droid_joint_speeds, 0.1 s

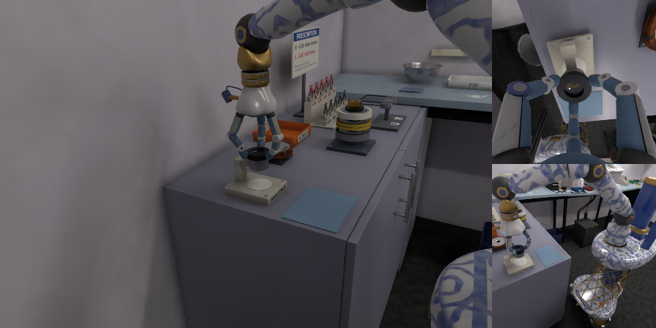R joints 12 45 -4 66 3 70 114, 619 -137 111, 0 1 -100, -65 -76 -1, 48, tips 0 -32 146, 28 16 146, -28 15 146. Torso joints 528. Base. Camera 247 488 410, 50 -76 -42, -85 -53 -5

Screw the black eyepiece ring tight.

[-0.19, 0.01, -0.33, 0.01, 0.23, -0.02, 1.35, 0.77, 0.000, -0.062, 0.023, 0.074, 0.046, 0.037, -0.068, 0.037, 0.035, -0.001, 0.000, 0.000, 0.00]
